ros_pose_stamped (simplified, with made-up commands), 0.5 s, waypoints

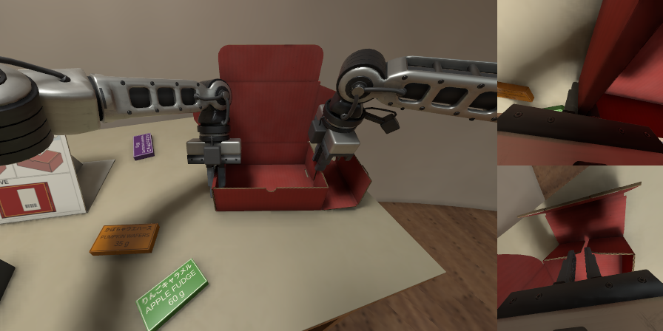R 439 -237 76, 20 -2 -98, -97 14 -20, 17. L 426 6 31, -42 7 -90, -16 -99 0, 8. Base. Head -10 42. Camera 119 -13 378, 74 -13 -66, -17 -99 0
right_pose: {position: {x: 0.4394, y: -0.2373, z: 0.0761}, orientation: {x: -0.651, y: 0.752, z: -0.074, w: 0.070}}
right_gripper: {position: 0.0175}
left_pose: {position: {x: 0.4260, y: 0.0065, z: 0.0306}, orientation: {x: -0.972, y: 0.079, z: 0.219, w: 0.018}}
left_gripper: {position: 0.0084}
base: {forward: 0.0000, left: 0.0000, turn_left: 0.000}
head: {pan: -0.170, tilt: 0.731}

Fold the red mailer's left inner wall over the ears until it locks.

right_pose: {position: {x: 0.4411, y: -0.2389, z: 0.0633}, orientation: {x: -0.651, y: 0.754, z: -0.067, w: 0.061}}
right_gripper: {position: 0.0194}
left_pose: {position: {x: 0.4275, y: 0.0082, z: 0.0013}, orientation: {x: -0.971, y: 0.078, z: 0.225, w: 0.018}}
left_gripper: {position: 0.0093}
base: {forward: 0.0001, left: 0.0000, turn_left: 0.000}
